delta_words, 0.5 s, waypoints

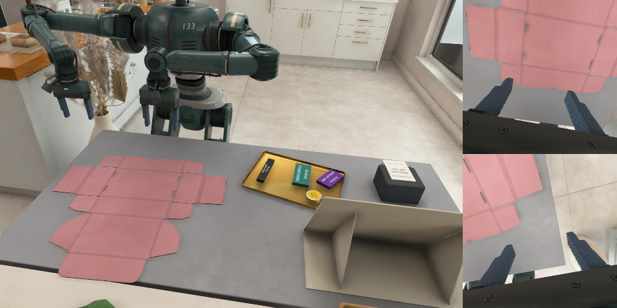R -524 545 1033, 3 100 0, -99 3 16, 81. L -208 509 917, -4 100 0, -99 -4 16, 82. Base. Camera 720, 2 56 83, 100 -3 0

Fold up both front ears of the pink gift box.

R right 56 down 73 near 45 tipnear 1 close 21 L right 77 down 99 away 22 tipaway 0 close 21 B500500500
